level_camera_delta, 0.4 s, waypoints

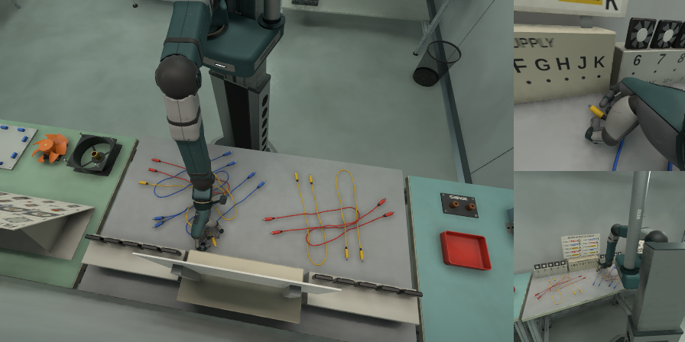R -163 946 188, 46 79 -41, -67 0 -74, 14, tips 18 26 106, 17 68 107, 6 43 74. Base. Camera 943, -1 90 44, 100 1 0

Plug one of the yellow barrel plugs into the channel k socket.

R499501500500500500493t499505500i500495501m500500500 B500500500
